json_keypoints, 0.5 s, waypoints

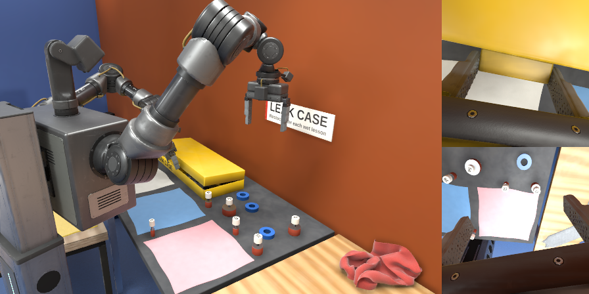R 433 -422 1180, 0 0 -100, 0 -100 0, 110. L 539 109 873, 29 -10 -95, -33 -94 0, 80. Base. Camera -350 -877 1427, 74 59 -34, 63 -78 1
{"right": {"points": [433.3, -422.4, 1299.5, 433.3, -357.3, 1179.6, 433.2, -487.3, 1179.5]}, "left": {"points": [505.1, 121.5, 987.7, 522.7, 62.0, 873.5, 555.9, 156.3, 873.2]}, "base": [0.0, 0.0, 0.000]}

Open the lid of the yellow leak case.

{"right": {"points": [433.1, -422.1, 1299.7, 433.1, -357.1, 1179.7, 433.0, -487.1, 1179.7]}, "left": {"points": [513.1, 119.2, 1044.4, 538.5, 60.1, 932.7, 569.8, 148.5, 932.5]}}
